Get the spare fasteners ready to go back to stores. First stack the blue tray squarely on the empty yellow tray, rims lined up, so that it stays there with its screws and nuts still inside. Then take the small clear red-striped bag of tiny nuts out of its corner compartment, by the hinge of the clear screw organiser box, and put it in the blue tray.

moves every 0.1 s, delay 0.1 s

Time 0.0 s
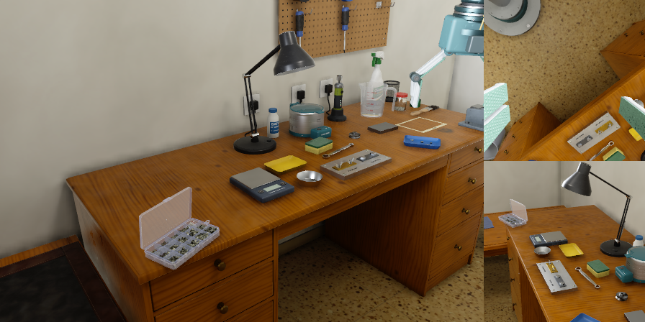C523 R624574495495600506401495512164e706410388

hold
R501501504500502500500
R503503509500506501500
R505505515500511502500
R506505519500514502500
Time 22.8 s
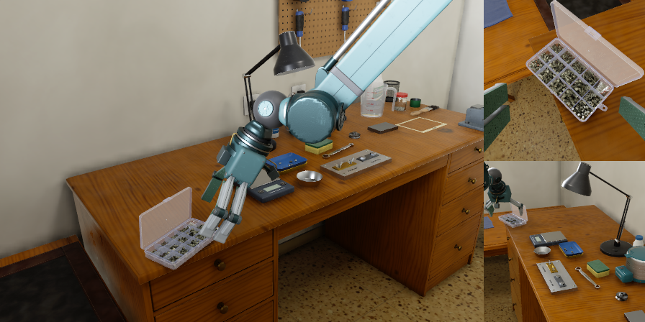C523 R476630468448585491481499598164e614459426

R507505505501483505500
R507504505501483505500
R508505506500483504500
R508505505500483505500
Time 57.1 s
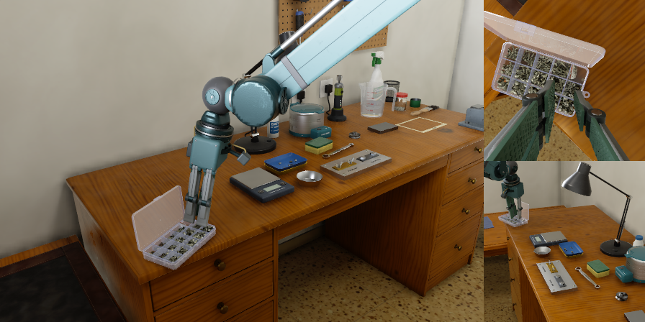C523 R469632480479598496525509596032e604472429

R494501502502514491500
R495501504502513492500
R493502503501510493500
R491505504500507494500
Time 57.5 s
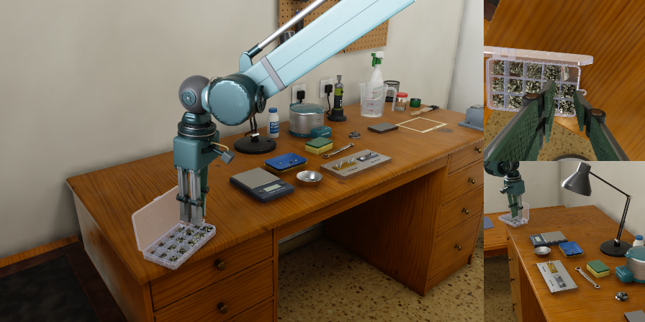C523 R466633481493600501546502589032e599478427

R490508506499503495500
R489509506499501497500
R489506507
R490502506500500500500
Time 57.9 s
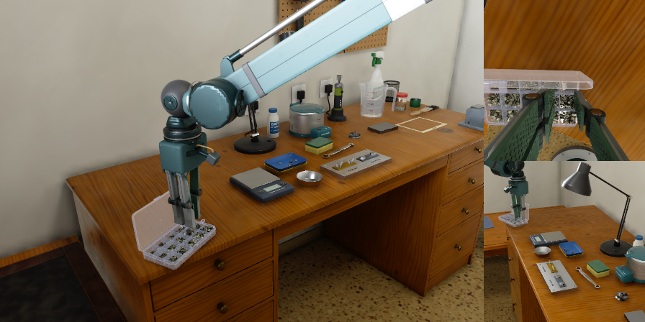C523 R461636483500600500550500587032e593488428

hold
R499501500
hold
hold
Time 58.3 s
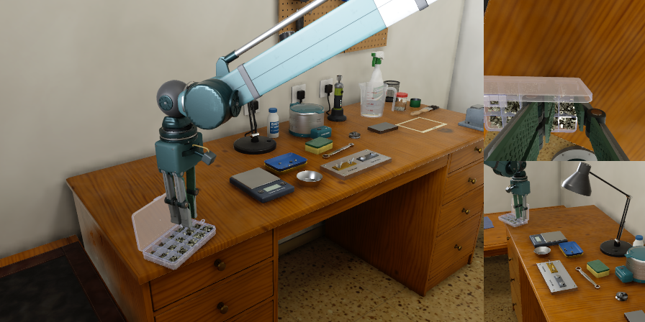C523 R459636485500600500550500587032e591491429

hold
R500502500
R501504500500499499500
R501504501
R500503500
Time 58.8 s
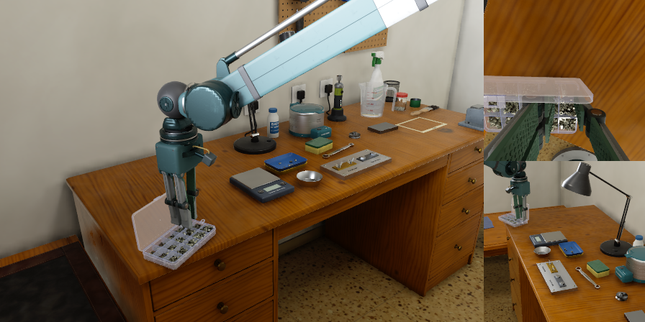C523 R459637485500600500549500587032e591492429

R500502500
R500501500500500500490
hold
hold
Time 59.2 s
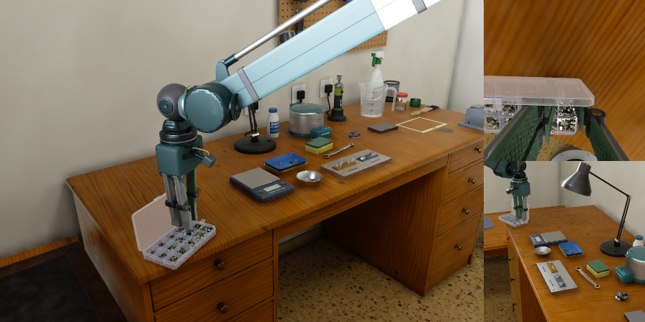C523 R460638485500600500549500587032e591492429

hold
R500500500500500500491
hold
R500500500500500500495
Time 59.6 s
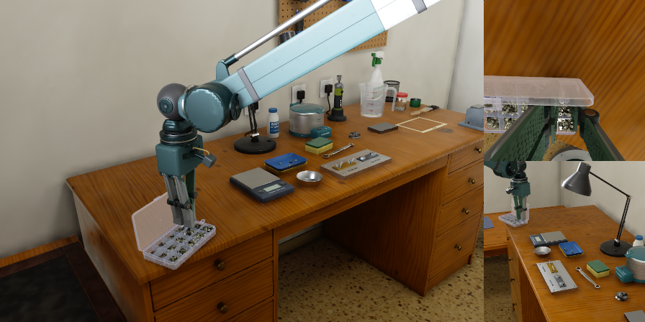C523 R460638485500600500549500587013e591492429

hold
hold
R499501500
R499501500500501500495
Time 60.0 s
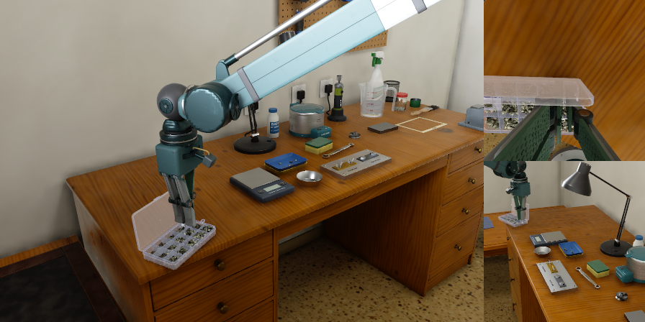C523 R460638485500600500549500587005e591492429

R500501500
hold
hold
hold
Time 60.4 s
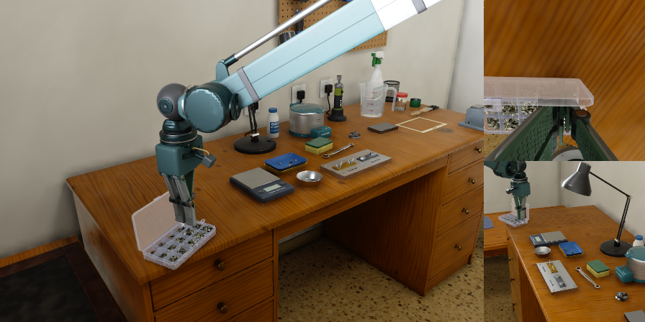C523 R459638485500600500550500587000e591493429

hold
hold
hold
R500501500
